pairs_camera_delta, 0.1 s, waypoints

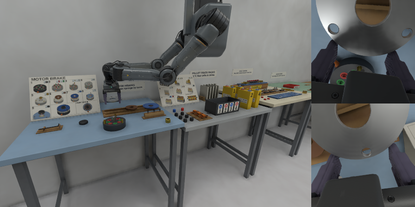R -325 -54 1090, 4 98 22, -96 10 -27, 78. L -285 -13 967, -2 92 39, 96 -9 28, 78. Base. Camera 1238, 0 -95 -31

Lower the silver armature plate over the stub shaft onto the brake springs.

R: position x=+1 y=+2 z=-9 rotation rx=-1.3 ry=+0.0 rz=+0.1 grip=-1 | L: position x=-3 y=-6 z=+6 rotation rx=+1.6 ry=-0.3 rz=+0.6 grip=-2 | base forward=-4 left=+13 turn_left=+0.2
